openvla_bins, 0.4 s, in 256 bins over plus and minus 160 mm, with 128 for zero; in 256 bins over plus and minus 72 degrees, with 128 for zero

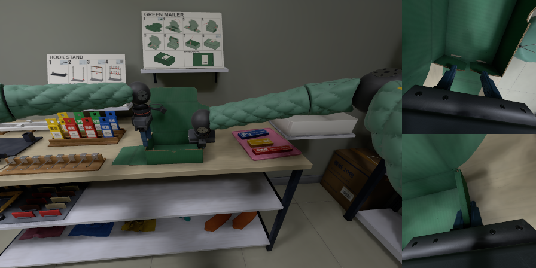R 1 59 790, -3 52 85, 100 -3 5, 10. L -240 25 731, 0 88 48, 5 48 -87, 56. Base. Head -5 29. Camera 458, 0 -88 -48

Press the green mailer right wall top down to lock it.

128 132 130 128 128 128 17 128 129 128 128 128 128 120 128 128 128 128 128
